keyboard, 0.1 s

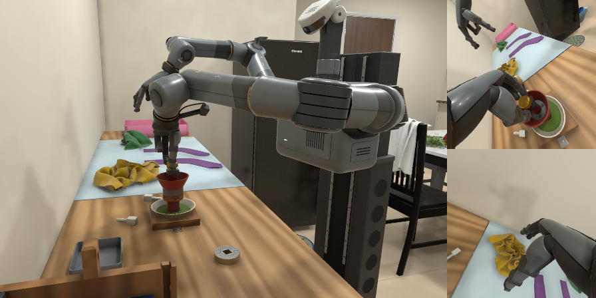R -247 116 1159, 1 100 0, -100 1 0, 96, tips 17 -13 122, 29 106 123, 6 107 125, -13 40 67. L -142 233 868, -1 100 1, 27 1 -96, 34, tips 17 -22 123, 26 -72 125, 6 -72 124, -13 -40 66. Base. Camera 1204, 0 22 98, 100 -1 0

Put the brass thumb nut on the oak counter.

L> d1 f1 e13 x1
